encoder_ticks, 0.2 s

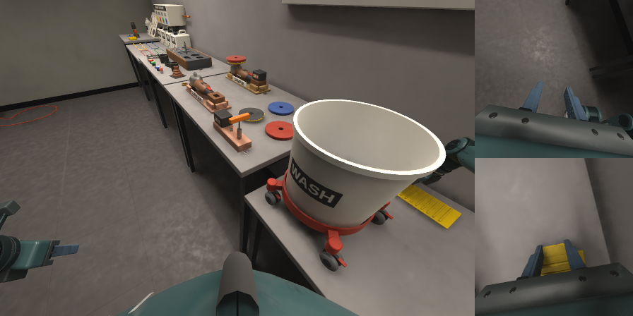R joints 68 52 -81 24 111 -65 -65, 546 -585 15, 29 17 -94, 50 -87 0, 40. L joints 100 119 -123 134 59 -53 24, 287 433 61, 43 1 -91, 1 -100 0, 42. Torso joints 288. Base. Head 0 42. Camera 113 0 522, 74 0 -67, 0 -100 0
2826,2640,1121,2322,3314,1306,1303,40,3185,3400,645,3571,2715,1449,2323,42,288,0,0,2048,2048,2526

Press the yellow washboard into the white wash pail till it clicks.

2810,2721,1111,2473,3297,1344,1410,31,3187,3390,668,3583,2732,1424,2334,32,288,0,0,2048,2048,2525
